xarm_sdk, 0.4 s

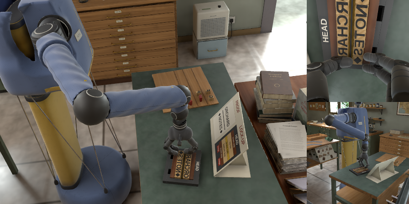R 635 -490 30, 0 0 -100, -99 17 0, 23, tips 0 -23 158, 15 22 160, -15 22 160. Camera 592 -1601 1289, -5 77 -64, 100 0 -7
arm.set_servo_cartesian([635.4, -489.9, 30.4, -179.8, 0.1, -99.7])
arm.set_gripper_position(129)
arm.move_thumb(0.0, -23.5, 157.7)
arm.move_index(15.2, 22.2, 160.0)
arm.move_middle(-15.2, 22.2, 159.9)

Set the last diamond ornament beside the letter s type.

arm.set_servo_cartesian([637.9, -482.4, 48.3, -179.9, 0.1, -99.8])
arm.set_gripper_position(136)
arm.move_thumb(0.0, -24.0, 158.1)
arm.move_index(15.2, 22.8, 159.9)
arm.move_middle(-15.2, 22.9, 159.9)
